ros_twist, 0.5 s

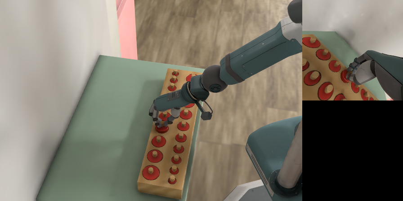R 221 447 89, 5 13 -99, 37 92 14, 5, tips 16 37 123, 24 56 125, 7 57 124. Base. Camera -516 673 1062, 64 -17 -75, -27 -96 -2

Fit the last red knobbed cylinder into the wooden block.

twist: {linear: {x: -0.001, y: -0.001, z: -0.019}, angular: {x: 0.00, y: 0.00, z: 0.00}}
gripper: {position: 0.009}
thumb: {thumb_x: -0.002, thumb_y: -0.028, thumb_z: 0.008}
index: {index_x: 0.003, index_y: 0.018, index_z: 0.005}
middle: {middle_x: 0.001, middle_y: 0.017, middle_z: 0.006}
cmd_vel: {linear: {x: 0.000, y: 0.000}, angular: {z: 0.000}}
